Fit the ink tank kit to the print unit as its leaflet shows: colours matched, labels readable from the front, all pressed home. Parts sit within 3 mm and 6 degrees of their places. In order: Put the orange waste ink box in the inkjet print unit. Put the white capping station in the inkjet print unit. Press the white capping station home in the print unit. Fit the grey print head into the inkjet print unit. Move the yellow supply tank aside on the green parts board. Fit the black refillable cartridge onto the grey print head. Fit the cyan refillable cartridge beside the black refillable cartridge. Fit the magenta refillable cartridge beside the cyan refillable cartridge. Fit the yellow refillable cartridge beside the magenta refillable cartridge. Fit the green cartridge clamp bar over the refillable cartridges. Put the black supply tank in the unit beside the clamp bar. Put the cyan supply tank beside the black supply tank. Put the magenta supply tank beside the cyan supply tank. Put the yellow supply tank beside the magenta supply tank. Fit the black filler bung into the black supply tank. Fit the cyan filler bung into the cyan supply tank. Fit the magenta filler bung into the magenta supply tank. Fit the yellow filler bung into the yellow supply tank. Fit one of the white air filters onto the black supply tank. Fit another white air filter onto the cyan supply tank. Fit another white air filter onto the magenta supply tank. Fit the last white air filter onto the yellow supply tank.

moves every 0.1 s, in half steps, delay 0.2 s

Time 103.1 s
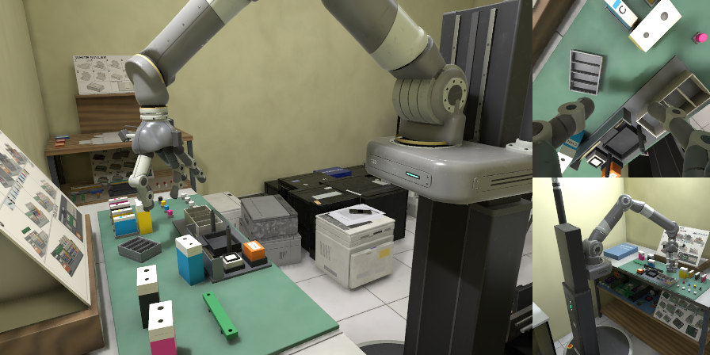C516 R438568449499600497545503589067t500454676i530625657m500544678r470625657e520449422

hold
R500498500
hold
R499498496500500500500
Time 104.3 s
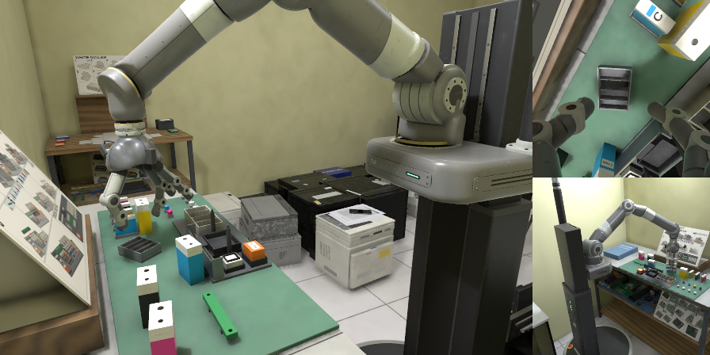C516 R428575436499600498553502585067t500454676i530624657m500544678r470625657e514459415

R499514498
hold
R500500500
hold
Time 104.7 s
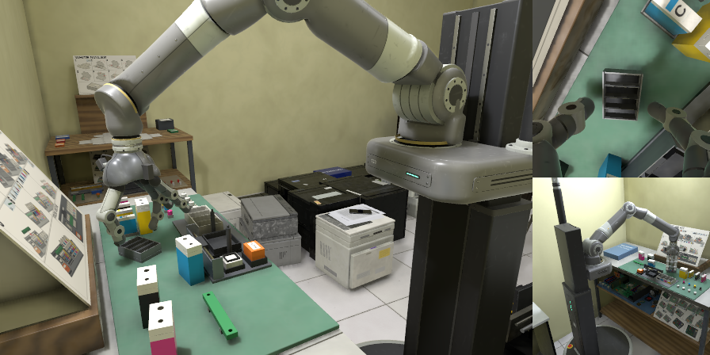C516 R427581434498600498553503585067t500454676i530624657m500544678r470625657e512464414

R501504502
R503514501
R502526499
R500532500
R500528500500502500500
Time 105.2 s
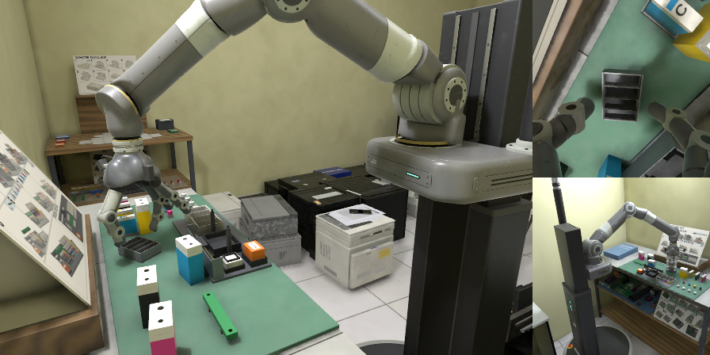C516 R427582434498600498553503585067t500454676i530624657m500544678r470625657e511465414

R500520500
R500510500
R500504500
hold
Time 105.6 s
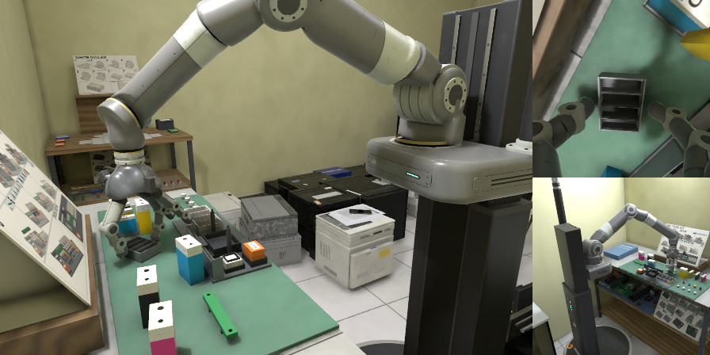C516 R427588434499600498554503584067t500454676i530624657m500544678r470625657e510468414

hold
Rt500501500
Rt500505500m500495500
hold
Rt500505500m500495500
Rt500505500m500495500
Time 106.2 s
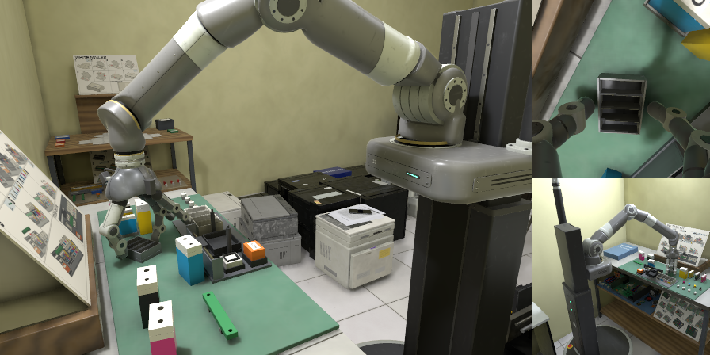C516 R427589434498600498553503584065t500455676i530624657m500543678r470625657e509468414

Rt500505500m500495500
Rt500501500m500495500
Rt500508498i500499501m500489498r500499501
Rt500521494i500496504m500469490r500493506
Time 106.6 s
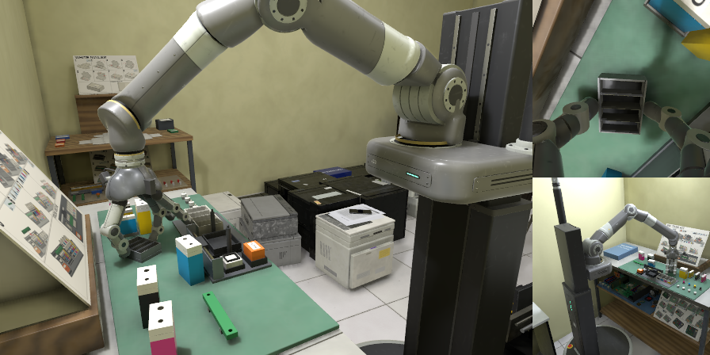C516 R427589434498600498553503584054t500460676i530624657m500537678r470625657e510468414

Rt500534488i500493506m500453479
Rt500536487i500492506m500450476r500492506
R501484502t500536487i500492506m500449476r500492506
R503462501i500492506r500492506
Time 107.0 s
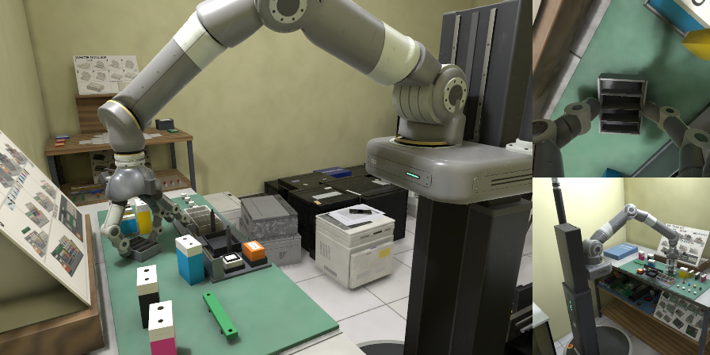C516 R427589434498600498554503584050t500463675i530618662m500536677r470618663e509468414

R522436501500506500500i500492505m500448476r500492505
R549416502500516500500i500492505r500492505
R579414502500526500500i500492505r500492505
R606428506499534498500i500492505r500492505
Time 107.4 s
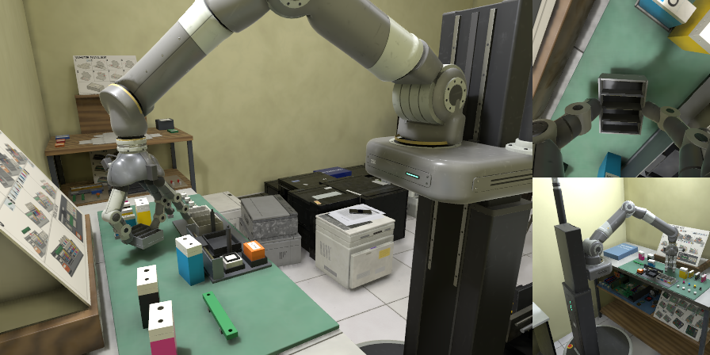C516 R430579435498600498557503582049t500463675i530609668m500536677r470609669e513463413

R621452507501540497500i500492505r500492505
R629472506501544497500i500492504r500494503
R621496507501540497500
R604522506501534497500
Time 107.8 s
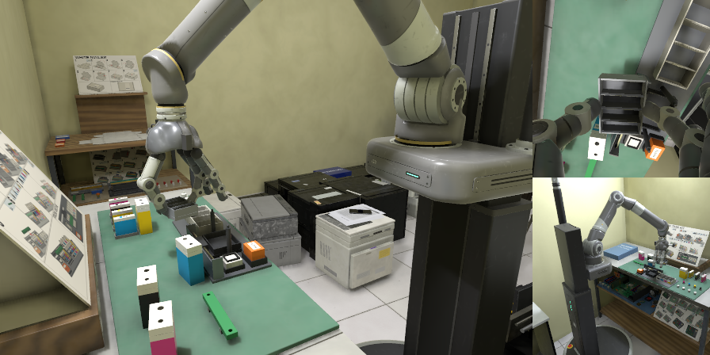C516 R454565436497600498577504564049t500463675i530600674m500536677r470600675e532444410

R569546504501524496500i500498501r500498500
R530564502
R507564502501502497500
R500548500
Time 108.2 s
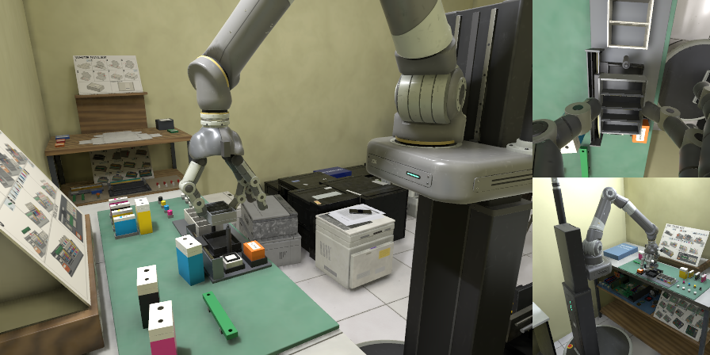C516 R473571437497600498589503545049t500463675i530596676m500536677r470596676e544437408

R502526499
hold
R500502500
hold
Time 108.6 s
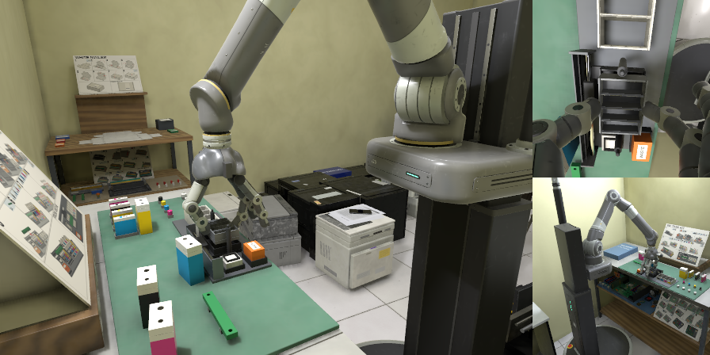C516 R473580437498600499589503545049t500463675i530595676m500536677r470595676e538442406

hold
R500502500
R499506498502500499500
R499506498
R499506498
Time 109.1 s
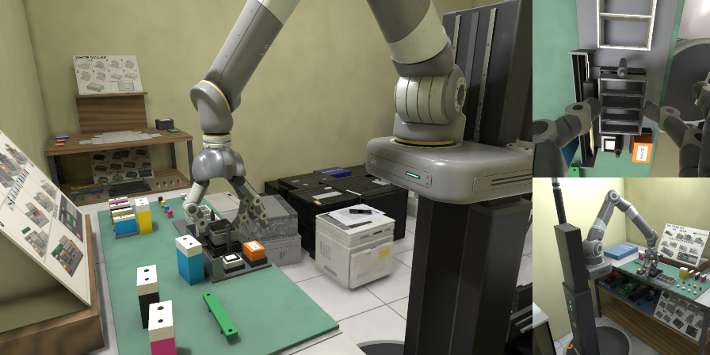C516 R473581437498600499589503545049t500463675i530595676m500536677r470595676e537442406

R500506500
R500506500
R500504500
hold
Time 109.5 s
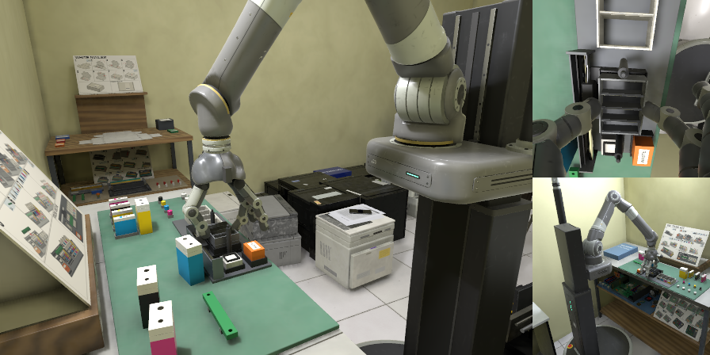C516 R473583436498600500589502545049t500463675i530595676m500536677r470595676e536443405

R500500500
hold
Rt500533488m500450477r500499501
Rt500516496m500474493
Rt500499500m500500501r500500499
Rt500498500m500501500r500500499
Rt500497500m500502500
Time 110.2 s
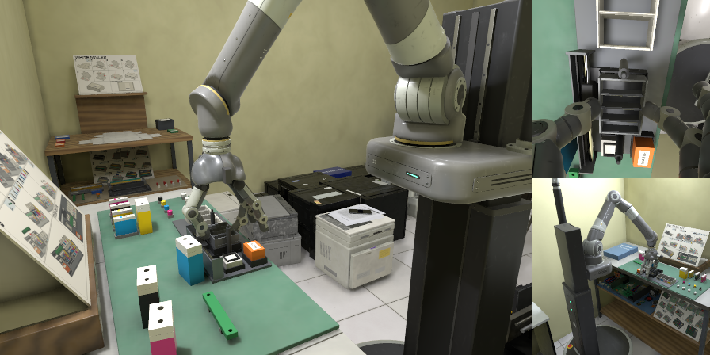C516 R473583437498600500589502545050t500463675i530595676m500536678r470595676e536443405

Rt500497500m500502499r500501500
Rt500496500i500510495m500503499r500509496
Ri500517491m500503500r500519490
Ri500520488r500518490
R500496500i500516489r500515490
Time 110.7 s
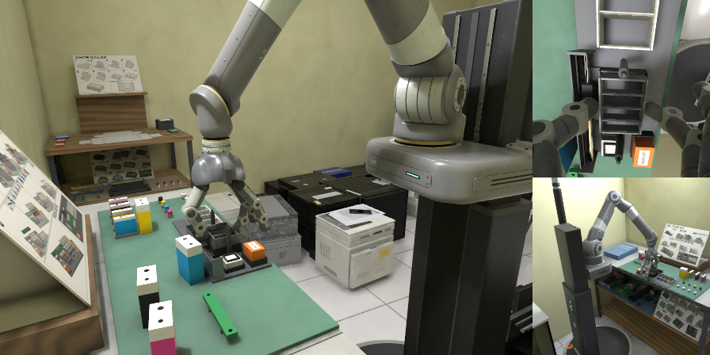C516 R473583436498600500589502545058t500459675i530597675m500540678r470597675e536443405

R500492500i500512491r500512491
R500486500t500499501i500509493r500509493
R500480500r500506495
R500480500i500502498
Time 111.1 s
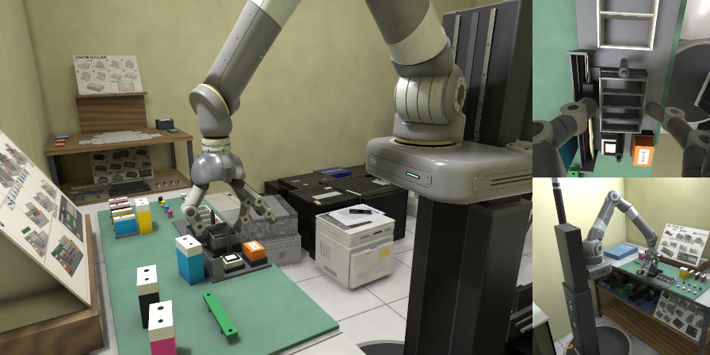C516 R473582436498600500589502545062t500457675i530619662m500542678r470618662e537443405

R500486500i500502498
Rr500501499
R500498500i500503497
hold
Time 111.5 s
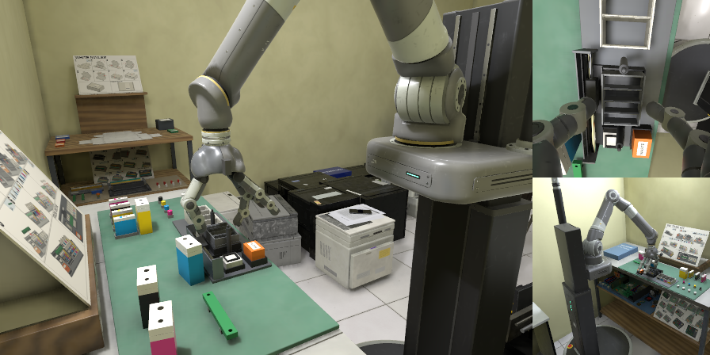C516 R473578436498600500589502545063t500456676i530622659m500542678r470624657e539441405

hold
Rt500501500m500499500
Rt500510500i500503497m500491500
R501502502499500498500t500512500m500488500
Rt500504499m500495499
R500500500501500497500t500515496i500500499m500478494r500496504
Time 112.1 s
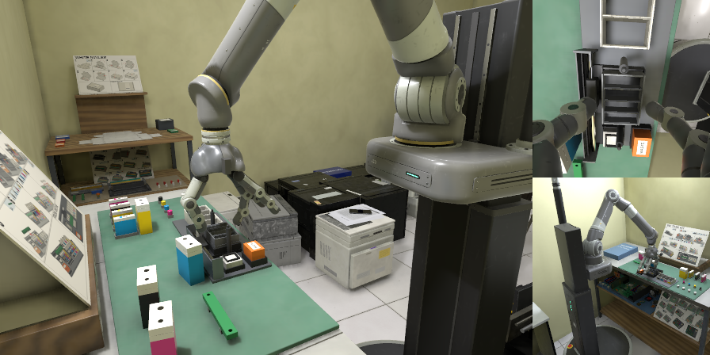C516 R473578436498600500589502545059t500458676i530622660m500540678r470624657e539441405

R500500500t500503499i500503497m500496499r500500501
R501502502t500515496i500502498m500480494r500496503
Rt500498502i500503497m500507503r500501499
R501502502t500497502i500503497r500503497
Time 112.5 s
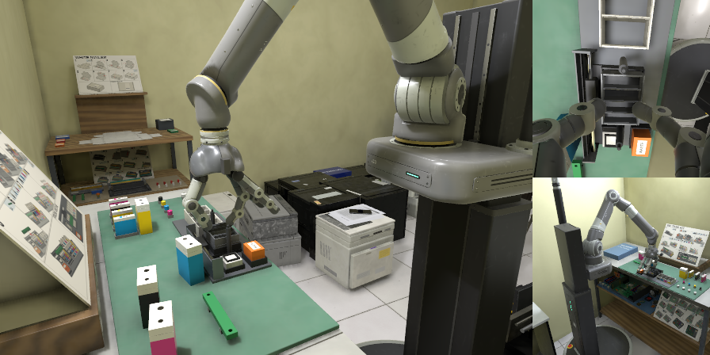C516 R473578437499600500589500545029t500470674i530619662m500523675r470623658e539442405

R502506499i500506494r500503497
R500508500r500505496
R500510500
R500510500
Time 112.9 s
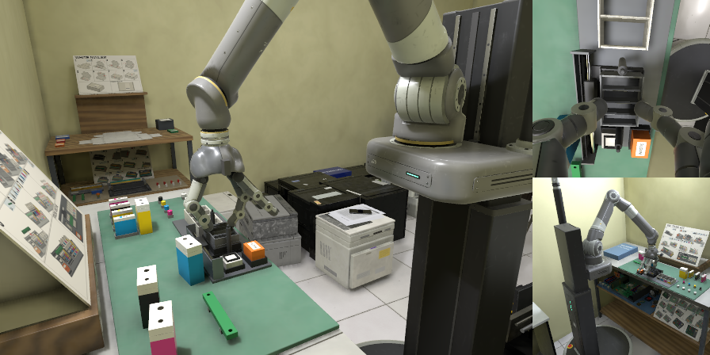C516 R473579437500600500589500545035t500470676i530617663m500528678r470621661e538442405

R500512500
R500514500t500498500
R500514500
R500516500
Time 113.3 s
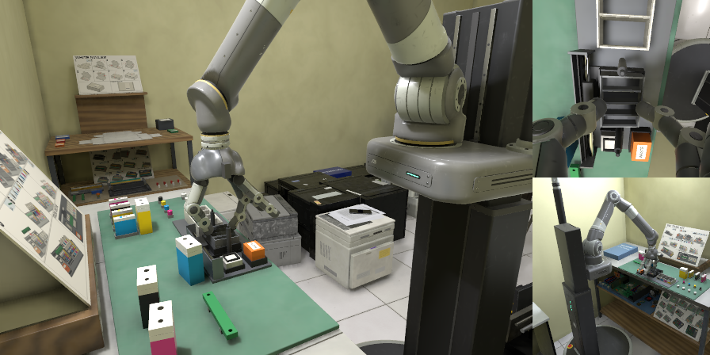C516 R473581437499600500589500545036t500469676i530619662m500529678r470623659e537443405

R499520498
R499522498
R502526499t500503500i500504496m500492499r500499500
R502528499t500509498i500501499m500482496r500496503
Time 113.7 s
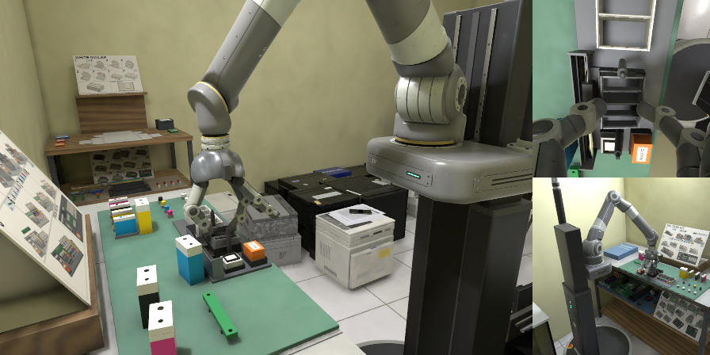C516 R473581437499600500589501545037t500470675i530619662m500530677r470623658e536443405

R502528499t500516496i500497502m500472491r500494505
Rt500519495i500495504m500468489r500494504
Rt500514497i500495504m500483494r500495504
Rt500490504i500507494m500523509r500507495
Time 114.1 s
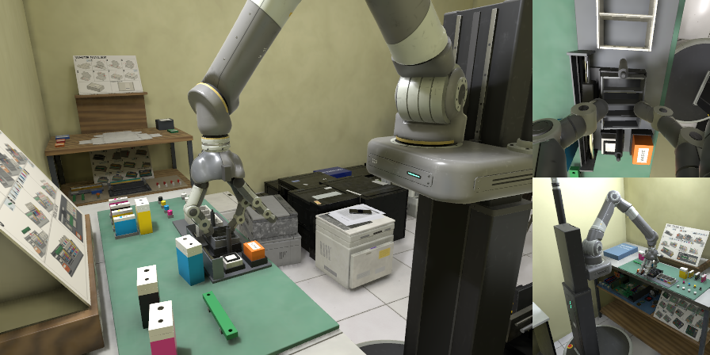C516 R473583436499600500589501545012t500476673i530614666m500511671r470615666e535444405

R510512505501500496500t500486505i500507494
R508514504t500485504i500507494m500523507r500508494
Rt500486504i500509492m500523507r500505496
R503518501t500486504m500524507r500505496
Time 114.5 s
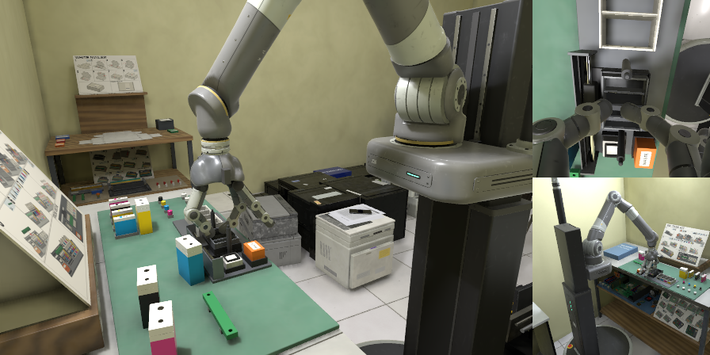C516 R473583437498600499589502546014t500475674i530617664m500512672r470616664e535444405

R498502501500500500500t500485504m500526507r500505495
Rt500484504m500529507r500505495
Rt500493502m500525506r500505496
Rt500504499m500524505r500503497
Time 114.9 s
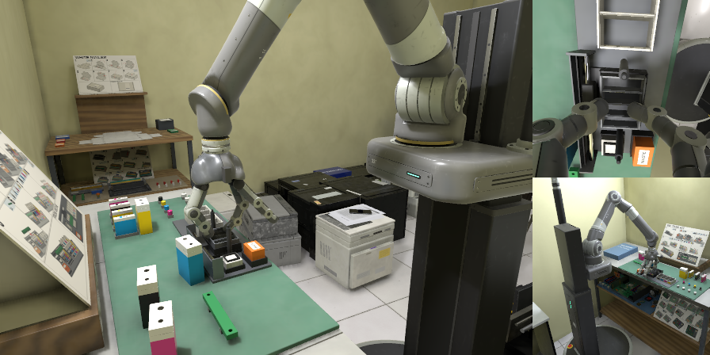C516 R472582437498600499589502546036t500464677i530624657m500524676r470620661e536443405

Rt500508498r500505496
R505508502t500504498m500527505r500502498
R505496502t500493499m500536503
R503480503500498500500t500489499m500539501
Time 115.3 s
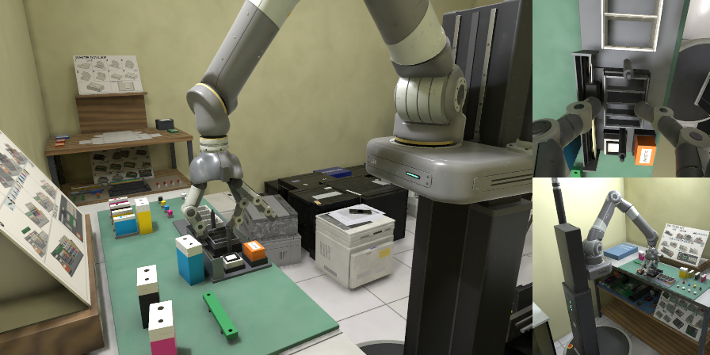C516 R472582436498600499589502546040t500464677i530624657m500527676r470623658e536443405

R482454510500484500500m500510499
R459432523500466500500t500495500m500488499
R432436541499444498500m500482499
R408450553501426497500m500487499
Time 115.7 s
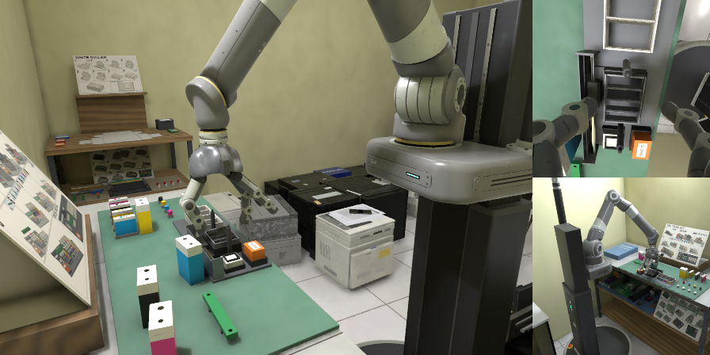C516 R471577437499600499586501550082t500457676i530624657m500562679r470624657e538441407

R396466559501418497500
R394476560502414499500
R393486563502412499500
R392498561501410502500
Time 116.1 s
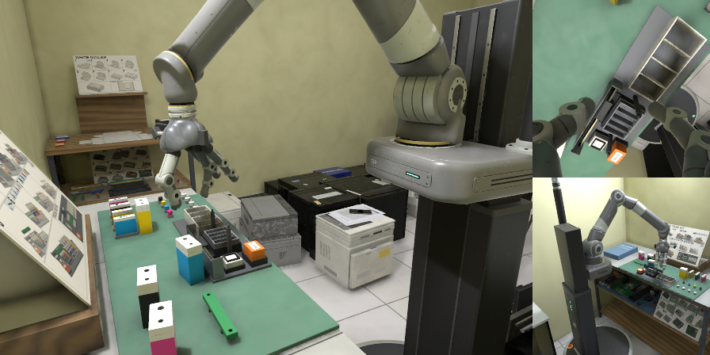C516 R453565448501600500549500587066t500455676i530625657m500544678r470624657e529442418

R399512556501416502500
R412520552501426502500
R436526535501448502500
R464530519501472504500
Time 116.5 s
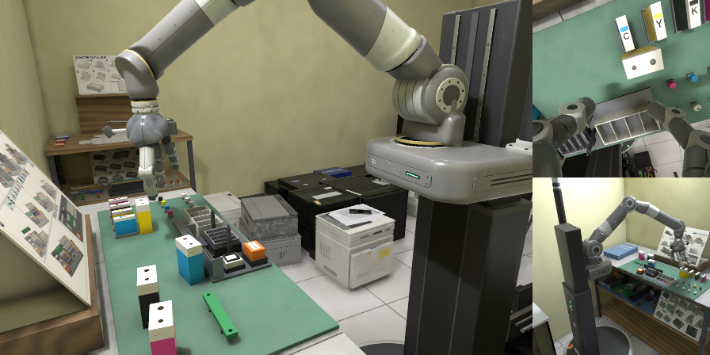C516 R427565463501600502477498597065t500455676i530625657m500544678r470624657e510457436

R485522505499488504500
R496508499499496503500
hold
hold
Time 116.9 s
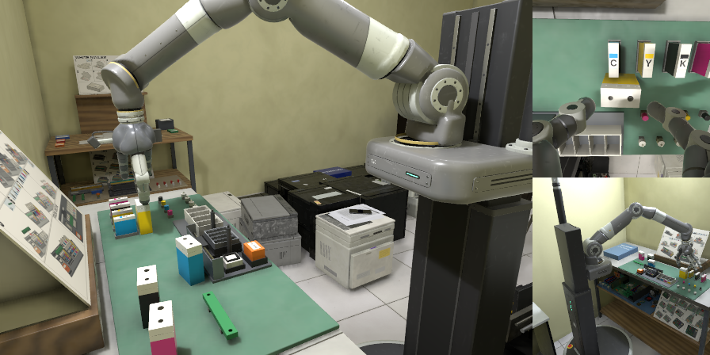C516 R420570467500600502457498590065t500455676i530625657m500544678r470624657e507462439

hold
hold
R499514498
R497528497501500502500
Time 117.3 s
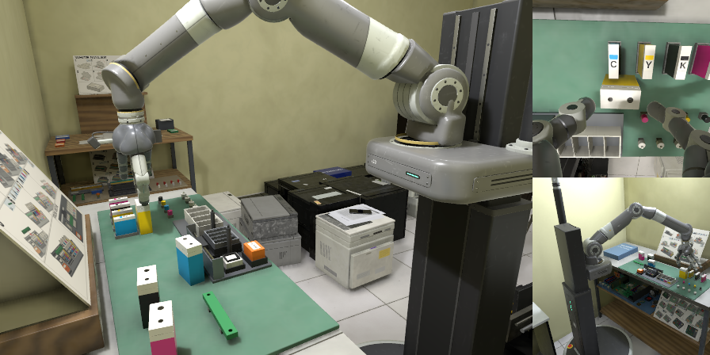C516 R420570467500600502457498590065t500455676i530625657m500544678r470624657e507462439

R497534499
R500528500
R500520500
R500512500
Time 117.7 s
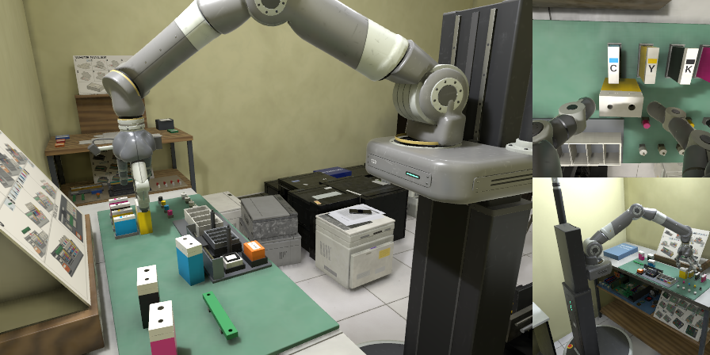C516 R419576467499600502457497590065t500455676i530625657m500544678r470624657e505464439

hold
hold
hold
Rt500505500m500495500
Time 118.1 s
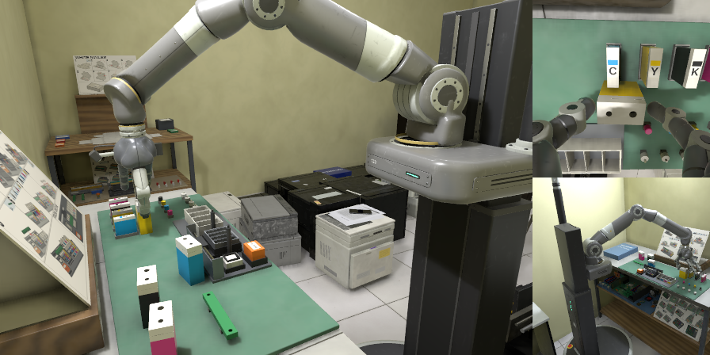C516 R419578467499600502457497590065t500455676i530625657m500544678r470624657e505465439

hold
Rt500505500m500495500
Rt500505500m500495500
Rt500505500m500495500
Rt500500499m500495500
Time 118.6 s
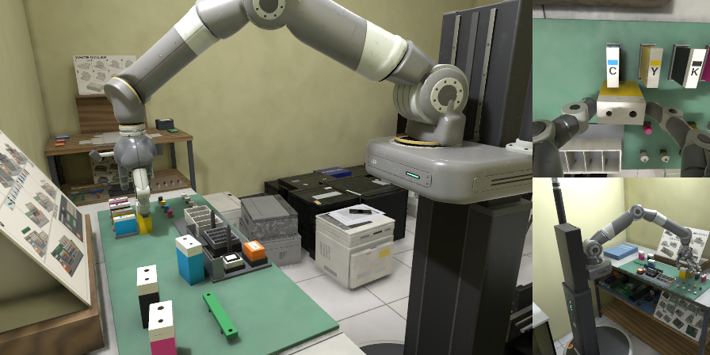C516 R419578467499600502457497590056t500459676i530625657m500539678r470624657e505465439

Rt500507499i500499501m500490498r500499501
Rt500521494i500496503m500470490r500494505
Rt500534489i500494505m500454480r500493506
Rt500536486i500492506m500450476r500492506
R500490500t500536487i500492506m500449476r500492506
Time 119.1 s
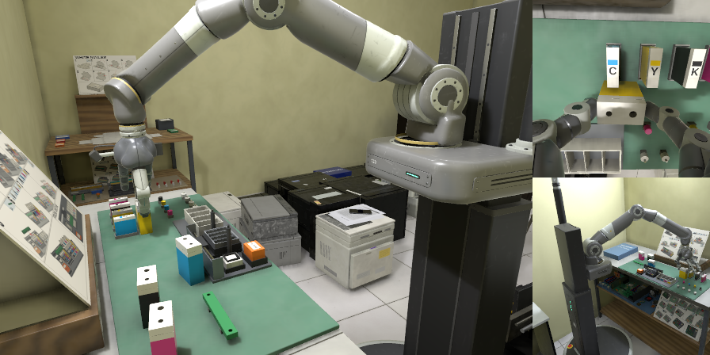C516 R419578467499600502457497590050t500462676i530622658m500535678r470621660e505465439

R500476500i500492506m500448476r500492506
R499456498i500492505r500492505
R501434497500502500500i500492505r500492505
R505430490500520500500i500492505r500492505
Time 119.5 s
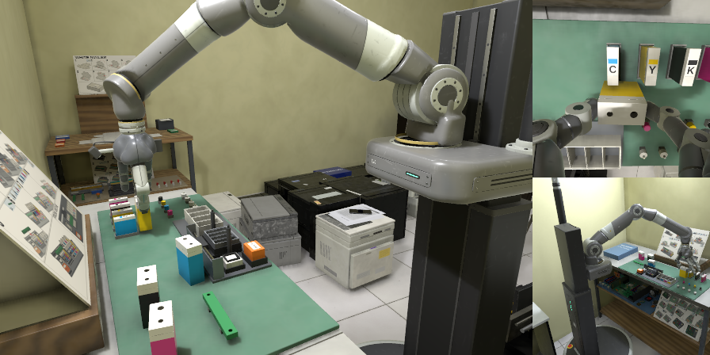C516 R419573467499600502457497590049t500463675i530611666m500535678r470610668e506463439

R510442473500548500500i500494504r500492505
R515464459500570500500i500494504r500492505
R518482454499580498500i500494504r500494503
R519496451499584498500i500493504
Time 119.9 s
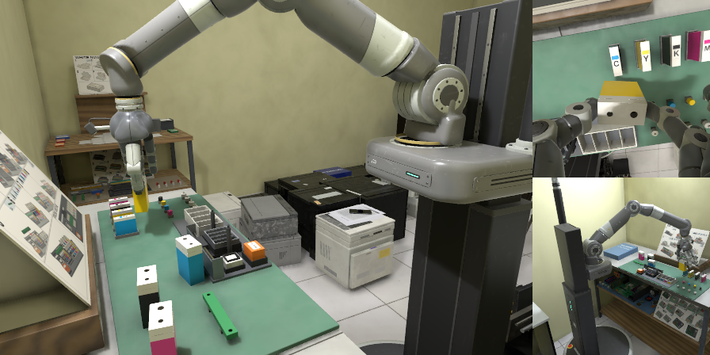C516 R421560461499600503489497599049t500463675i530603672m500535678r470601674e511457433

R517506452500584500500i500493503
R517516452502584499500r500498500
R518524454500586500500
R517540456500580500500
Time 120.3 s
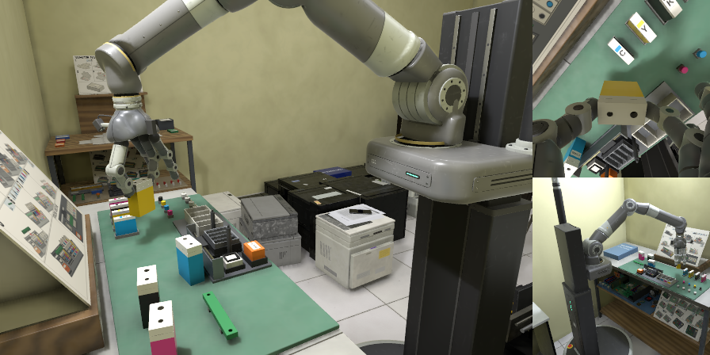C516 R425561452500600502545498589049t500463675i530596676m500535678r470597676e513457424

R515556463500568500500
R510556473500546500500
R506544487500522500500
R503526497500506500500
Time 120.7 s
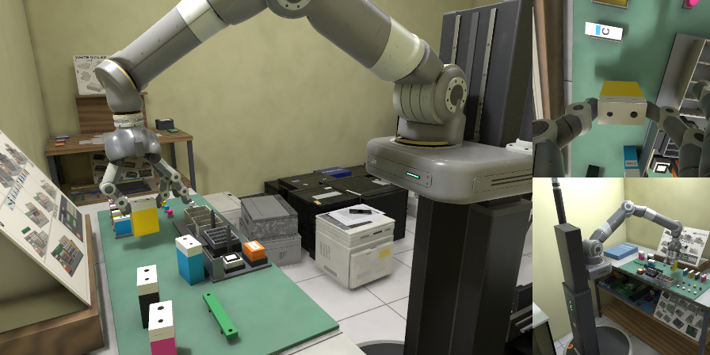C516 R428571443502600502586498551049t500463675i530594676m500535678r470595676e513463413

hold
hold
hold
hold
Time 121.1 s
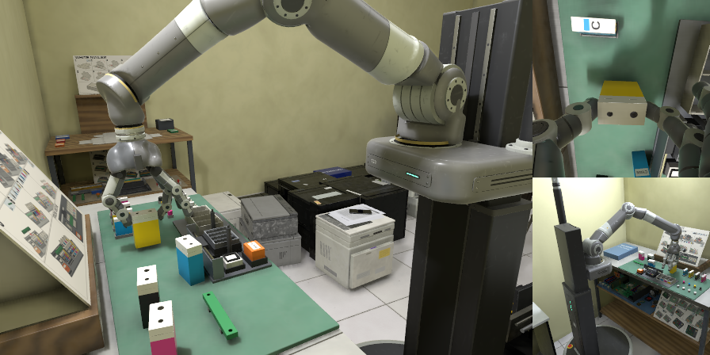C516 R429576442502600502589497546049t500463675i530594676m500535678r470595676e512466411

R497506499
R497512497500502500500
R499512498
hold
R500502500
